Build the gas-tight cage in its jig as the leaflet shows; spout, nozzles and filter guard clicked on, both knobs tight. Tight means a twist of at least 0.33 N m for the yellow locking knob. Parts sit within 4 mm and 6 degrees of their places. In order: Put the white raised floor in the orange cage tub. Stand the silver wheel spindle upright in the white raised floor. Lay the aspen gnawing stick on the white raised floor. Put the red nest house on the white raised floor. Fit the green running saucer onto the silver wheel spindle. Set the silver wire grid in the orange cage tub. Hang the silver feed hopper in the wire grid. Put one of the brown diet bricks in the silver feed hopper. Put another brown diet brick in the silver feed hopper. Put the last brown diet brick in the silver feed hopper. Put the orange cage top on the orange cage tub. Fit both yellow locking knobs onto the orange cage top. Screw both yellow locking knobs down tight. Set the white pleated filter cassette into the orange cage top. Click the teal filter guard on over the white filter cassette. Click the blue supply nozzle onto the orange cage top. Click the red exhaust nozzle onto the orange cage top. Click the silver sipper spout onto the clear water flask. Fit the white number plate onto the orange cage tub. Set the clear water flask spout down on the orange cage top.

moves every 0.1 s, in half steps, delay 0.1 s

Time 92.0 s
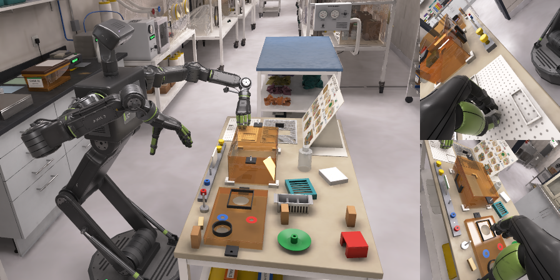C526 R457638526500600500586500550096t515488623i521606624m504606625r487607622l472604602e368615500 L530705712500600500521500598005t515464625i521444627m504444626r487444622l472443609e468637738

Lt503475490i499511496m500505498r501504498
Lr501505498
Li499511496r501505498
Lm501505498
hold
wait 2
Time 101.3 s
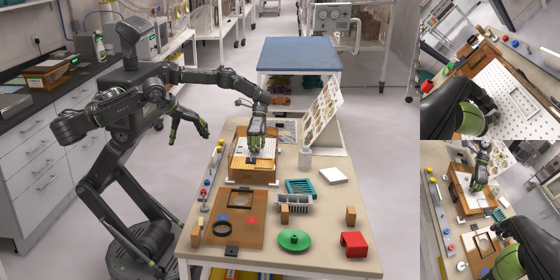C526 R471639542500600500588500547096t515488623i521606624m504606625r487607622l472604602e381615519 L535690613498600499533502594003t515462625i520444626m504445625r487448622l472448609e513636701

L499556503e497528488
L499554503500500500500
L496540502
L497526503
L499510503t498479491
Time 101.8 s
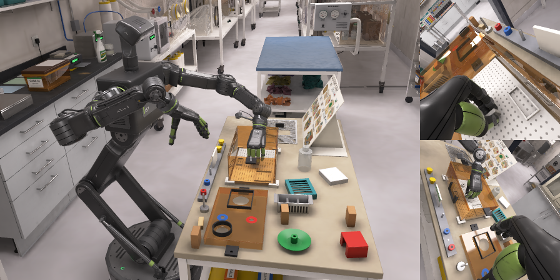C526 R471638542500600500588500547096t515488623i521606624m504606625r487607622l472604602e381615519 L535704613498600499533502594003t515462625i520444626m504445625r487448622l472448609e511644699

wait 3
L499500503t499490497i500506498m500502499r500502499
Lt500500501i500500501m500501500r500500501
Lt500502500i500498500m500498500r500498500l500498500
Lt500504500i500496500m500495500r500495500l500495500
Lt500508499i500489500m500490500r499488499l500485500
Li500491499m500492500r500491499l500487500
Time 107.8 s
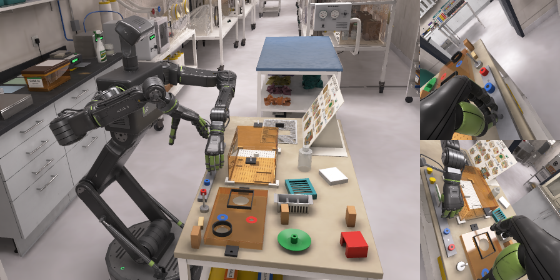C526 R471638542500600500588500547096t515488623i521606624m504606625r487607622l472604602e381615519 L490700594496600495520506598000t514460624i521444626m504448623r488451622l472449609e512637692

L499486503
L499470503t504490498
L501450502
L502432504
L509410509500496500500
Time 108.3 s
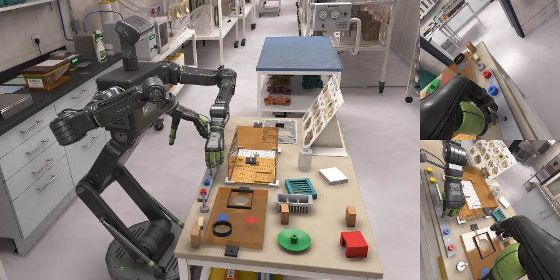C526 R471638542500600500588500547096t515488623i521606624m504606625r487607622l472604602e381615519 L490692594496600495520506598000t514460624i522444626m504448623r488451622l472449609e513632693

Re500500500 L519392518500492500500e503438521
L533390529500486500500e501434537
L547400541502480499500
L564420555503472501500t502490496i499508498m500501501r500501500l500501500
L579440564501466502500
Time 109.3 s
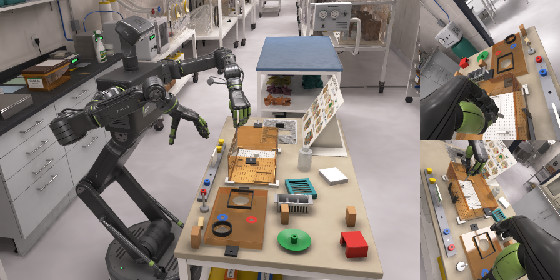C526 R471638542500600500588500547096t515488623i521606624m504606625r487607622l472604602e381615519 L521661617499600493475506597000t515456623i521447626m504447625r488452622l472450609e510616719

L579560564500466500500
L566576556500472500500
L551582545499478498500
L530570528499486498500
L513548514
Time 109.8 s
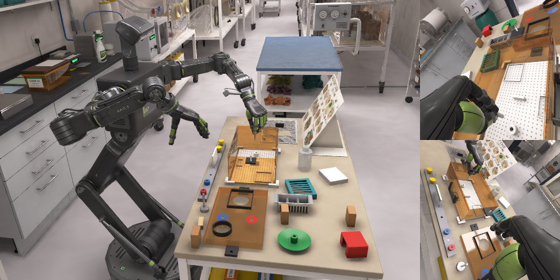C526 R471638542500600500588500547096t515488623i521606624m504606625r487607622l472604602e381615519 L540680633500600493448506585000t515456623i521447626m504447625r488452622l472450609e507624729

L503522503500498500500
hold
hold
hold
L496506502503500497500
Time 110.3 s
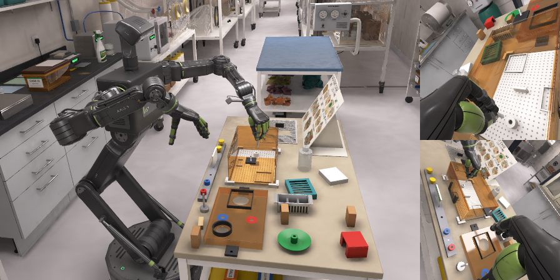C526 R471638542500600500588500547096t515488623i521606624m504606625r487607622l472604602e381615519 L542686634501600493446506584000t515456623i521447626m504447625r488452622l472450609e507627730

L496514502505498498500
L498520501508498499500
L498522501507500497500
L497522499507500497500e506502484
L498520501505500498500e505498487
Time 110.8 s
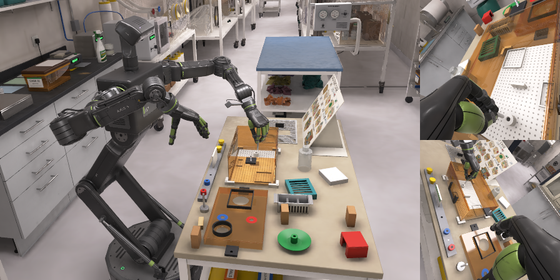C526 R471638542500600500588500547096t515488623i521606624m504606625r487607622l472604602e381615519 L542691634503600498445503584000t515456623i521447626m504447625r488452622l472450609e508628727

L498516501504500498500
L498516501
L499512503
hold
L499500503m500502499r500497500l500497500
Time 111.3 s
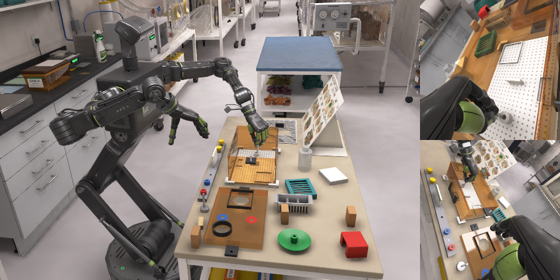C526 R471638542500600500588500547096t515488623i521606624m504606625r487607622l472604602e381615519 L542695634504600502445501584000t514455623i521448625m504448625r488452622l472450609e509629725

hold
hold
L499498503
L499496503
L499494503
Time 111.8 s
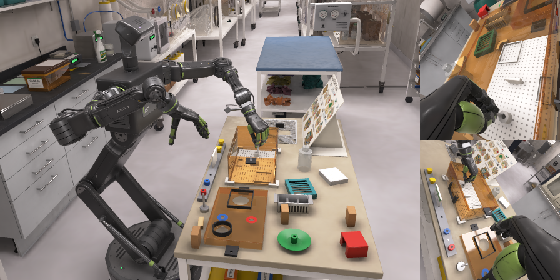C526 R471638542500600500588500547096t515488623i521606624m504606625r487607622l472604602e381615519 L542695634504600502445501584000t514455623i521448625m504448625r488449622l472447609e509629725

L498492501t502497499i499504498m500501499
Lt502500500i500502499m500501500
Lt501501500m500501500
Lm500501500
Li500502500
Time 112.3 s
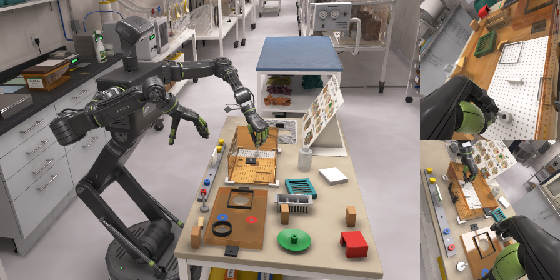C526 R471638542500600500588500547096t515488623i521606624m504606625r487607622l472604602e381615519 L542694634504600502445501584000t514456623i521447625m504447625r488449622l472447609e509629725

L499498503
hold
hold
Li499502499
hold
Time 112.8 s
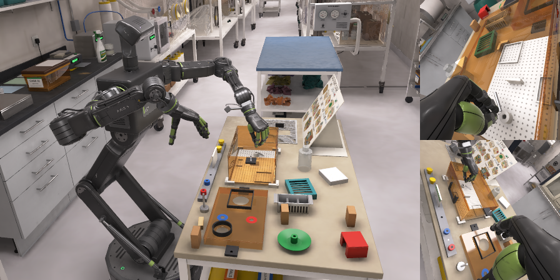C526 R471638542500600500588500547096t515488623i521606624m504606625r487607622l472604602e381615519 L542694634504600502445501584000t514457623i522448626m504448625r488449622l472447609e509629725

hold
hold
hold
hold
hold
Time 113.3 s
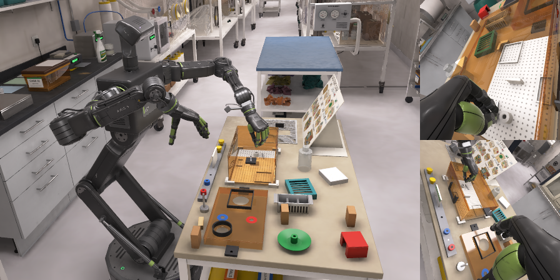C526 R471638542500600500588500547096t515488623i521606624m504606625r487607622l472604602e381615519 L542694634504600502445501584000t514457623i521448626m504448625r488449622l472447609e509629726

hold
R502496504 L499494503
R513488510504506500500 L499480503
R530480517513512499500 L500460500500496500500
R560488532524524496500 L504440498502484499500
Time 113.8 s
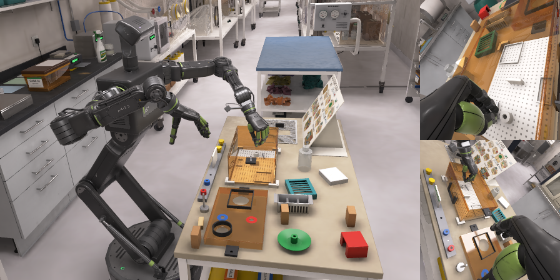C526 R472638542500600502589499546096t515488623i521606624m504606625r487607622l472604602e382614519 L542693634504600501445501584000t514457623i521448626m504448625r488449622l472447609e509628726

R591502547533536496500 L506426495504468500500
R606520556541542499500 L512430492508454499500
R610530556545542502500 L514442492510444498500e514458443
R609540554546540506500 L515450489511436495500e514456433
R608548555544540506500 L517456488512432492500
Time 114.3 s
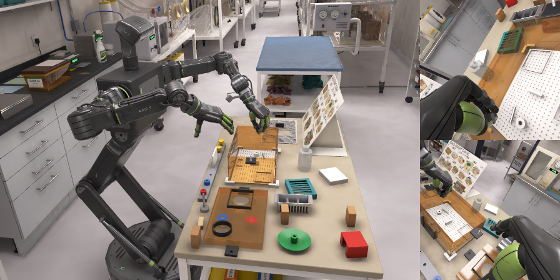C526 R496640555505594532598489514096t515488623i521606624m504606625r487607622l472604602e398611519 L545677633503600508421498562000t514457623i521448626m504448625r488449622l472447609e511619719

R601556554542538510500e586502516 L516466486512430492500
R590560550537532510500e583506520 L515474489511434491500
R564554535527522507500 L512488492511448491500
R536544521517514503500 L508498494508464492500
R513522510507508501500 L501502497505482496500
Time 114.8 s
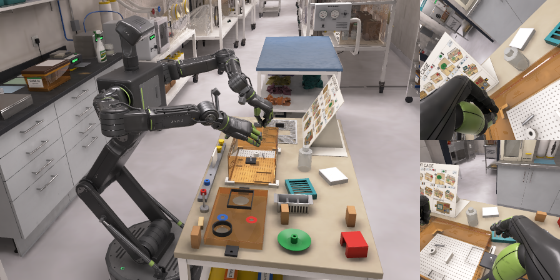C526 R523655569512577562598500482096t515488623i521606624m504606625r487607622l472604602e420614523 L550669629503598520400502504000t514457623i521448626m504448625r488449622l472447609e512613695

R500506504
hold
R499498503
L499500503i500501499
Lt501505502i500493502m500501499r500501499
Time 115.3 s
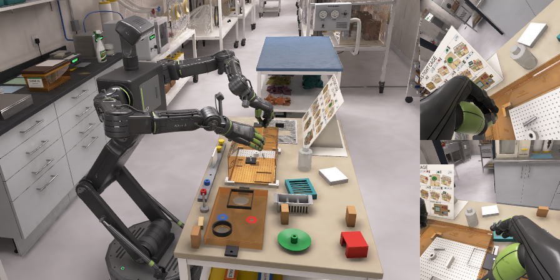C526 R524657569513576563598501479096t515488623i521606624m504606625r487607622l472604602e420614523 L550669629503598522400503499000t514457623i521448626m504448625r488449622l472447609e512613694

Lt501520504i500480504m501511485r501508491l503504497
Lt498540503i497463502m502513466r503517472l509514485
Lt501545499i495458497m502507456r503512454l509517466
Lt502534497i496471496m501498466r501503458l505510459
Lt502521496i496481496r499495476l500501468
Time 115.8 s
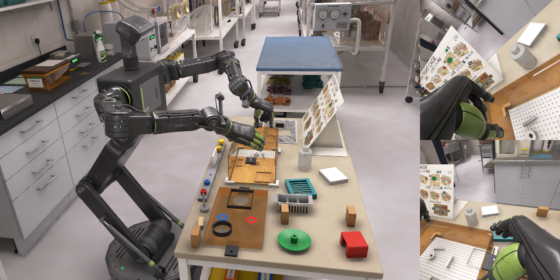C526 R524657569513576563598501479096t515488623i521606624m504606625r487607622l472604602e420614523 L550669629503598522400503499037t513491627i519416629m505461592r491466594l480461594e512613694

Li498488497r499497492l499496485
Lm500499498l500499495
L499498503t500502500r500500498l500500498
Lt500501500m500500499l500500498
Ri499500500m500496500 Lr500499499
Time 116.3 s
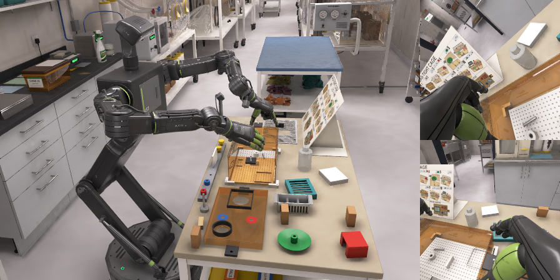C526 R524657569513576563598501479096t515488623i521606624m504606625r487607622l472604602e420614523 L550669629503598522400503499071t515512623i515396624m506456575r490462568l479462562e512613694

Ri498500500m500476497r500484501l500495502 Lr500499499
Ri496500500m501449480r500456492l502471507 Ll500499499
Ri495500500m502444456r502437465l506442492 Lr500499499
Rm502464456r503451448l507441464
Rm501486472r503477456l505465455
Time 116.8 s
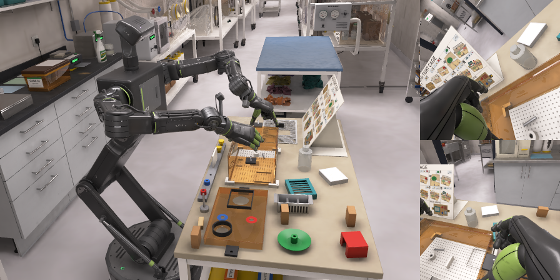C526 R524657569513576563598501479074t515488623i517605624m505549595r488551603l475560605e420614523 L550669629503598522400503499071t515512623i515396624m506456574r490460567l479461560e512613694

Rl501492466
Rm500499495r500500495l500500486
Rt500503501i500497501r500500496l501500494 Lt500497501i500503501
Rt500512501i500488501 Lt500489501i500512501
Rt500511501 Lt500489501
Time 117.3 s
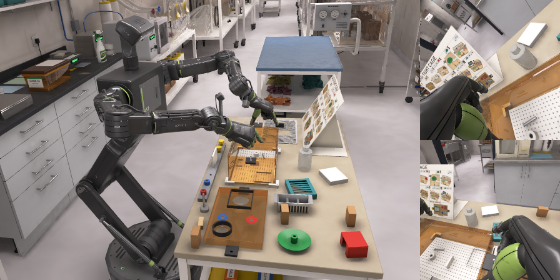C526 R524657569513576563598500479070t515488623i515603625m506544576r490540569l479539561e420614523 L550669629503598522400503499070t515512623i515397625m506456574r490460566l479461560e512613694

Rt500513501i500489500 Lt500487500i500511500
Rt500511500i500490500 Lt500489500i500510500
Rt500512500i500489500 Lt500488500i500511500
Rt500511500i500489500 Lt500487500i500511500
Rt500511500i500489500 Lt500489500i500511500
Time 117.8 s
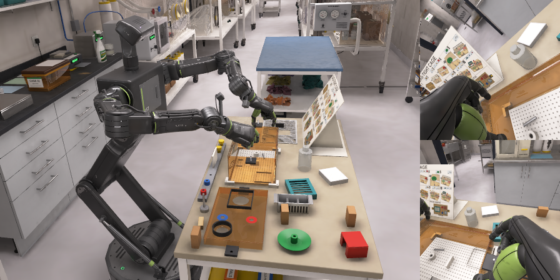C526 R524657569513576563598501479042t515507625i515584626m506544575r490540567l479539560e420614523 L550669629503598522400503499042t515493625i515416626m506456574r490460566l479461560e512613694

Rt500510500i500488500 Lt500490500i500512500
Rt500509500i500487500 Lt500491500i500513500
Rt500509500i500494500 Lt500491500i500508500
Rt500504499i500496499 Lt500490500i500506500
Rt501515496i502483495m500500498r500501498l500500499 Lt500499500i500505499
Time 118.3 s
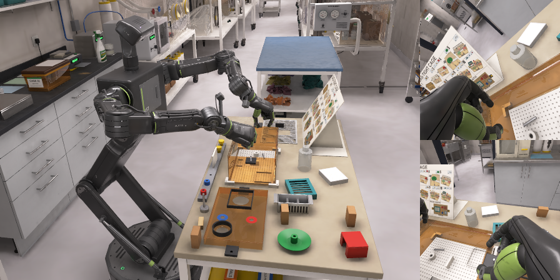C526 R524657569513576563598501479018t515523625i516567626m506544575r490540567l479539560e420614523 L550669629503598522400503499016t515476625i515433626m506457574r490460566l479461560e512613694

Rt500504500i500498500m500500499r499500500l499500500 Lt500499500i500503500
Lt500498499i500504499
Rt500503500i500499500r499500500 Lt500493498i500506498m500500499r500499498l500500499
Rt500499500i499503500m500500501l501500500 Lt500499500i500501500m501500500r500499500
Rl501500500 L499508503t500497499i500503499m500500499r500500499
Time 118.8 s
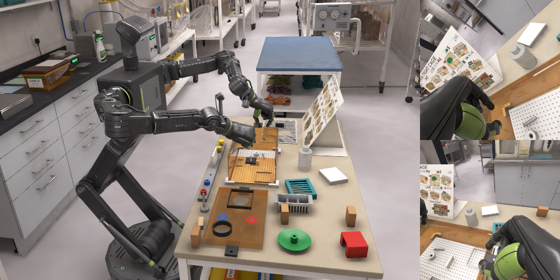C526 R524657569513576563598501479009t515529624i516563625m506544574r490540566l478539559e420614523 L550669629503598522400503499009t515472624i516439625m506457574r490460566l479461560e512613694

Rt499497501i499505501r501500500 L499520503t500494499i501505499m500500497r500500497l500500498
L499532503t500501500i500499500m500500501r500500501l500500501
L499536503t500498500i500501500m500500501r499500500l501500500
L499538503t500503501i499494501r500500502l500500501
L499538503t500501501i499496501
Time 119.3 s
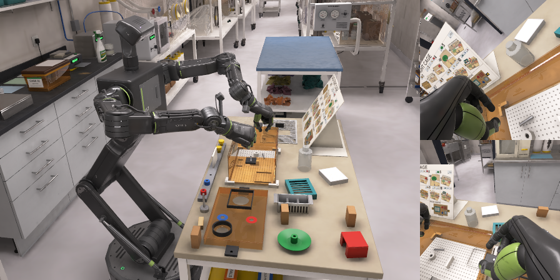C526 R524657569513576563598501479011t515528624i515565625m506544575r490540566l479539559e420614523 L550676629503598522400503499005t515469623i516441624m507457574r490460565l479461559e513618694

L499534503
L498530501e500512491
L498518501
L499504503
hold
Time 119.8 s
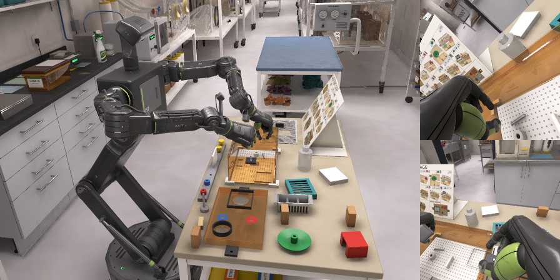C526 R524657569513576563598501479011t515528624i515565625m506544575r490540566l479539559e420614523 L550684629503598522400503499008t515470624i515437625m506456574r490460566l478461559e513620693

L499498503500498500500
hold
hold
L499510503496500500500
L499526503493500499500
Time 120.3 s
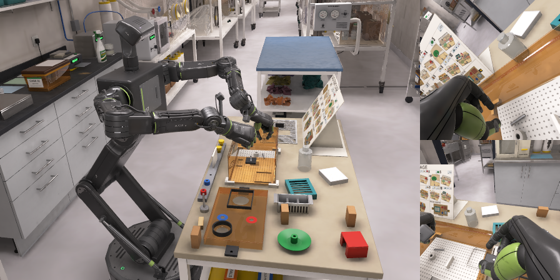C526 R524657569513576563598500479011t515528624i515565625m506544575r490540566l479539559e420614523 L550684629503598522400503498008t515470624i515437625m506456574r490460566l478461559e513620693

L501542502488502497500
L500552500486502498500
L498558501486500498500
L499556503486500498500e500532509
L499544503488502497500
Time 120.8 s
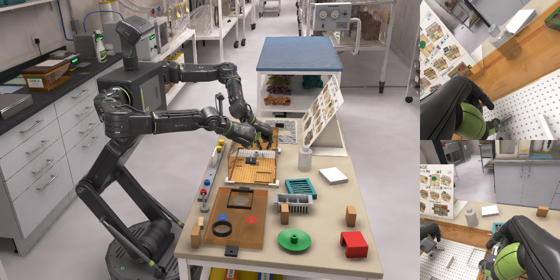C526 R524657569513576563598501479011t515528624i515565625m506544575r490540566l479539559e420614523 L550699628505599510400505499008t515470624i515437625m506456574r490460566l478461559e513630697

L498528501
L498520501497500499500
L498516501
L501514502
L499512503
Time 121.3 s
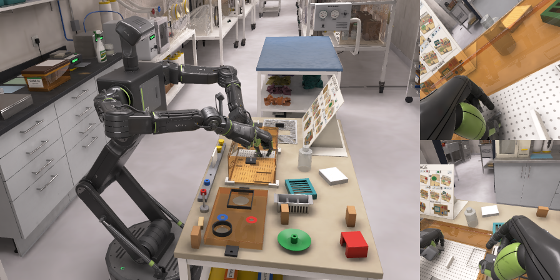C526 R524657569513576563598500479011t515528624i515565625m506544575r490540566l479539559e420614523 L550706628506600506400506499008t515470624i515437625m506456574r490460566l478461559e513633697

L498508501
hold
hold
L499506503500500504500t501497500i500503500
L500504504499500507500t501496500i501505500
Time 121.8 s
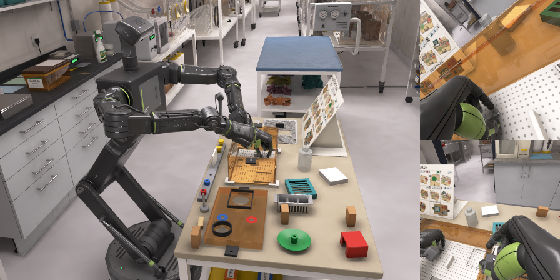C526 R524657569513576563598500479011t515528624i515565625m506544575r490540566l479539559e420614523 L550706628506600506400506499007t514469624i515437625m506456574r490460566l478461559e513634697

L500504504500500504500t501496500
Lt501495500i501505500
Li500505500
Lt501495500i500505500
Lt501495500i501505500
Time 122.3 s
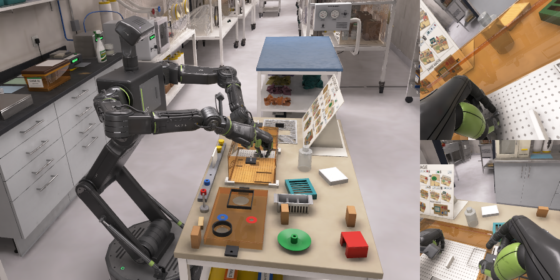C526 R524657569513576563598500479011t515528624i515565625m506544575r490540566l479539559e420614523 L550706628503600506400503499000t514466625i516444626m506456574r490460566l478461559e513634697

Lt501494500i501504500
Lt501493500i500501500
Lt501495498i500505498
Lt501492497i501509497m500500498r500500498l501500498
Lt501492496m500500497r500500497
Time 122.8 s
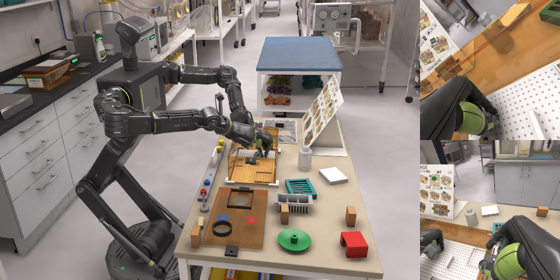C526 R524657569513576563598500479011t515528624i515565625m506544575r490540566l479539559e420614523 L551706628503600506400503499000t514465625i517450625m506456574r490460565l479461559e513634697

Lt502490496i501504498m500500497l501500497
Lm500500497r500500497
Lm500500497l500500498
L497502503
L496502502501500502500m500500498r499499498l500499499
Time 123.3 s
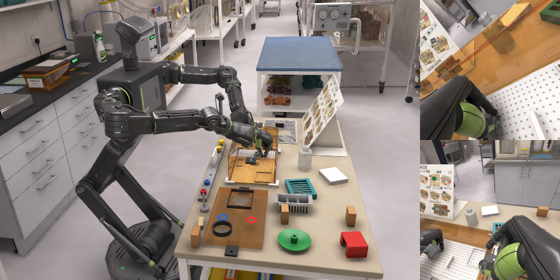C526 R524657569513576563598500479011t515528624i515565625m506544575r490540566l479539559e420614523 L551706628503600506400503499000t515464624i517450625m506456569r491460562l479461556e513634697

L494502496
L492502488
L490502483
L489502481
L489502481
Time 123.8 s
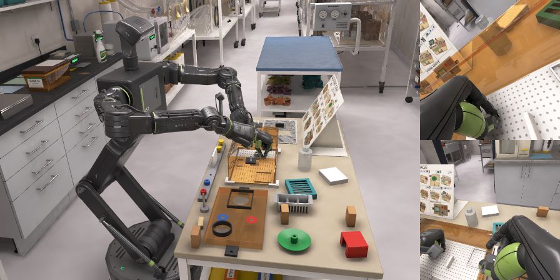C526 R524657569513576563598500479011t515528624i515565625m506544575r490540566l479539559e420614523 L550706625502600506400502499000t514462623i517451625m506456568r490459560l479460555e513634695

L489504481
L489504481t502492499i501505498l500500499
L491504480t502491499i501506498m500499499r500499499e498500475
L491504480t503489498i501507497m500499498r500499498l500499498
L493500485t503489497m500500498
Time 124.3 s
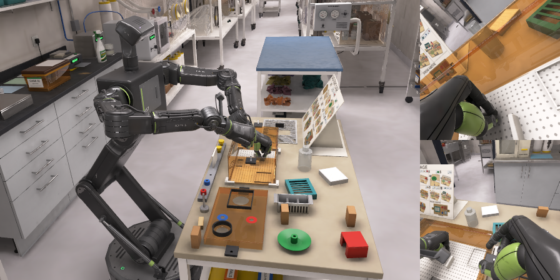C526 R524657569513576563598501479011t515528624i515565625m506544575r490540566l479539559e420614523 L548706620502600506400502499000t513461624i518452625m506456567r490459560l478460554e512634690

L494500492t503495498i500503498m500501501r500500501l501500500
Lt503504500i499494500m500501505l501502503
Lt502510500i498488500m500500506r500501507l501503504
Lt502510501i498488501m500500506l500501505
Lt501509501i498490501r500501505l500500504
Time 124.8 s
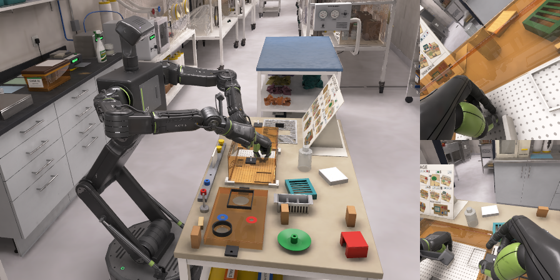C526 R524657569513576563598501479011t515528624i515565625m506544575r490540566l479539559e420614523 L547706618502600506400502499000t514463623i516443625m506456571r490459563l479461556e512634687

Lt501507501i499493500
Lt501506501i499495500m500500501
hold
Lt501505501i500501500
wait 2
L497490503
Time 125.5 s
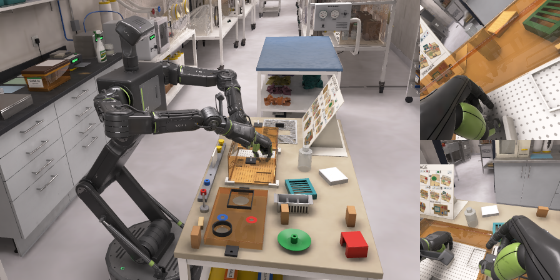C526 R524657569513576563598500479011t515528624i515565625m506544575r490540566l479539559e420614523 L547706618502600506400502499009t515470624i515436625m507456574r490460566l479461559e512634687

L497478503
L497466508497508499500t500500501
L491462515498518501500t499497500
L485460526497532503500
L480462533494544505500e503472580
